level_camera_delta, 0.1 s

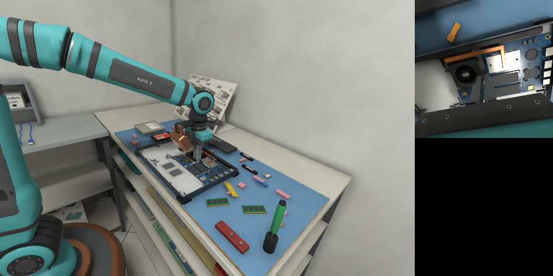R -19 387 636, 0 100 0, 65 0 -76, 5. Camera 431, 2 43 90, 100 -5 0

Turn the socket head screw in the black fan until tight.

R500501500500445500515
